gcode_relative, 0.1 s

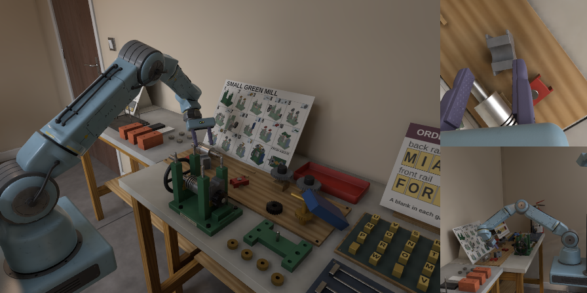R 598 50 947, -28 -54 -79, -89 46 0, 45. Base. Camera 0 -670 1369, 64 64 -42, 71 -71 -1

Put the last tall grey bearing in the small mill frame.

G91 G1 X0.5 Y-0.6 Z-9.1
